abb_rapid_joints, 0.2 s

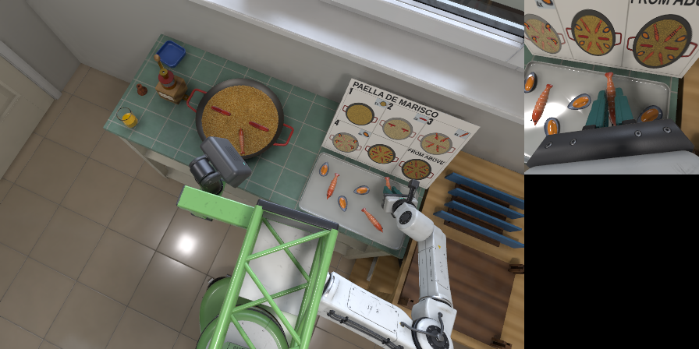R joints 106 88 -120 102 -77 26 -34, 688 -315 855, 59 15 -79, 25 -97 0, 17. Torso joints 407. Base. Camera 306 27 2004, 25 9 -96, 30 -95 0
MoveAbsJ [106.3,87.8,-120.2,101.9,-76.6,26.0,-33.6], vmax, fine, tool0;
g_MoveTo 16.7;
Set_torso [406.6];
Set_base [0.0,0.0,0.0];

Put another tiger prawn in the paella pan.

MoveAbsJ [103.3,91.0,-121.9,105.1,-80.6,22.6,-25.1], vmax, fine, tool0;
g_MoveTo 11.6;
Set_base [0.0,-0.1,0.0];
